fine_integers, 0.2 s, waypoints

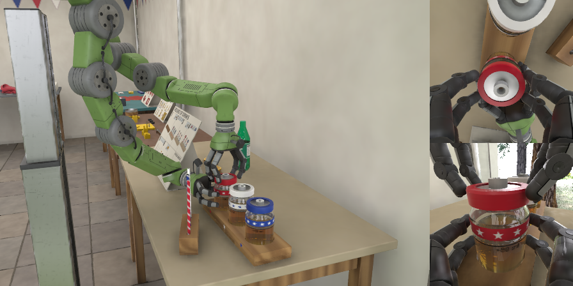R 431 -270 70, 50 -86 -10, -86 -50 0, 75, tips 19 -48 147, 18 43 146, -18 42 146, -18 -47 147. L 435 -273 138, 0 0 -100, -98 -22 0, 62, tips 21 38 146, 18 -40 147, -18 -39 146, -18 39 146. Base. Camera 34 -1336 543, 31 92 -25, 94 -33 -1
43080,-26994,6957,16831,-9645,15135,7526,1894,-4783,14696,1842,4343,14592,-1842,4243,14576,-1842,-4735,14743,43484,-27296,13766,-24542,19612,-25,6206,2075,3828,14607,1842,-3978,14656,-1842,-3876,14640,-1842,3945,14648,0,0,0

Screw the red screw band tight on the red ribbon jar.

42833,-26484,6957,16880,-9590,15189,8716,1894,-5183,14596,1842,5243,14592,-1842,5243,14576,-1842,-5294,14734,43484,-27296,15166,-24484,19687,-11,7239,2064,4373,14604,1842,-4421,14650,-1842,-4475,14640,-1842,4545,14648,-35,-26,0
